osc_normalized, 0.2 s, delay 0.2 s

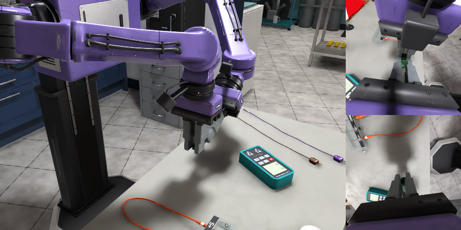R 554 -187 896, 1 -2 -100, -100 0 -1, 15. L 554 -145 902, 0 -81 -59, -100 0 0, 15. Camera 819 -672 1267, -49 73 -47, 83 56 0

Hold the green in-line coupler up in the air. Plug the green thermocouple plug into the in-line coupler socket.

[0.000, 0.011, 0.004, 0.000, 0.000, 0.000, 1.00, 0.000, 0.000, 0.000, 0.000, 0.000, 0.000, 1.00]
